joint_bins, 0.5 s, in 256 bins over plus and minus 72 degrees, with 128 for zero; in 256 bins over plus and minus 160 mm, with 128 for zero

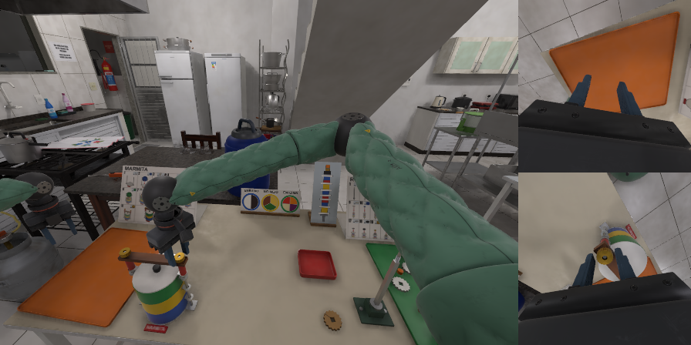R joints 101 18 -103 116 -85 77 -131, 582 121 245, 0 0 -100, -74 67 1, 37. L joints 95 64 -104 87 92 -80 -115, 820 557 181, -1 0 -100, 66 -75 0, 48. Torso joints 702. Base. Camera 154 -14 711, 87 -20 -46, -22 -98 1

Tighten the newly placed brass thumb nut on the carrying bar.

127 128 129 128 127 130 83 0 128 128 128 128 128 128 128 111 127 128 128 128
